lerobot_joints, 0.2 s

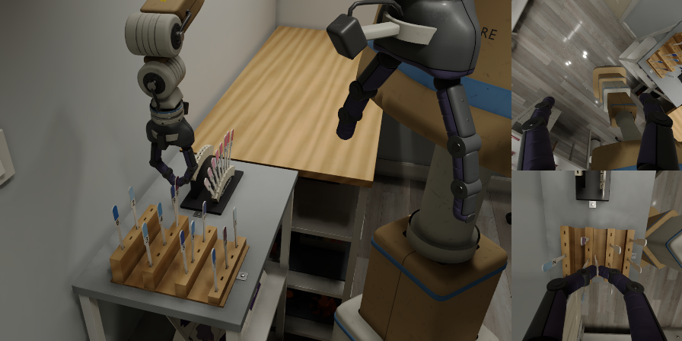R joints 83 39 -109 84 -72 -3 1, 387 -355 205, -7 -7 -99, -70 71 -1, 0, tips 0 -6 145, 0 7 146. L joints 135 18 -108 97 -84 41 -106, 369 179 536, 0 0 -100, 0 -100 0, 126, tips 0 75 146, 0 -74 147. Torso joints 722. Base. Camera 672 441 770, -43 -72 -54, -87 50 2
{"right_j1.pos": 83.4, "right_j2.pos": 39.4, "right_j3.pos": -109.4, "right_j4.pos": 84.0, "right_j5.pos": -71.7, "right_j6.pos": -3.1, "right_j7.pos": 0.6, "right_grip.pos": 0, "right_thumb_x.pos": 0.0, "right_thumb_y.pos": -6.1, "right_thumb_z.pos": 144.8, "right_index_x.pos": 0.0, "right_index_y.pos": 6.9, "right_index_z.pos": 145.7, "left_j1.pos": 134.6, "left_j2.pos": 18.2, "left_j3.pos": -107.5, "left_j4.pos": 96.5, "left_j5.pos": -83.7, "left_j6.pos": 41.3, "left_j7.pos": -106.0, "left_grip.pos": 100, "left_thumb_x.pos": 0.0, "left_thumb_y.pos": 74.5, "left_thumb_z.pos": 146.0, "left_index_x.pos": 0.0, "left_index_y.pos": -74.0, "left_index_z.pos": 146.6, "t1.pos": 722.0, "forward.pos": 0.0, "left.pos": 0.0, "turn_left.pos": 0.0}

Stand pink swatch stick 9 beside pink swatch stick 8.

{"right_j1.pos": 82.5, "right_j2.pos": 53.5, "right_j3.pos": -109.1, "right_j4.pos": 96.0, "right_j5.pos": -67.8, "right_j6.pos": -7.0, "right_j7.pos": -3.0, "right_grip.pos": 0, "right_thumb_x.pos": 0.0, "right_thumb_y.pos": 7.3, "right_thumb_z.pos": 137.4, "right_index_x.pos": 0.0, "right_index_y.pos": -13.9, "right_index_z.pos": 134.5, "left_j1.pos": 134.6, "left_j2.pos": 18.1, "left_j3.pos": -107.6, "left_j4.pos": 96.4, "left_j5.pos": -83.8, "left_j6.pos": 41.3, "left_j7.pos": -106.1, "left_grip.pos": 100, "left_thumb_x.pos": 0.0, "left_thumb_y.pos": 74.6, "left_thumb_z.pos": 146.0, "left_index_x.pos": 0.0, "left_index_y.pos": -74.0, "left_index_z.pos": 146.6, "t1.pos": 721.9, "forward.pos": 0.0, "left.pos": -0.1, "turn_left.pos": 0.0}
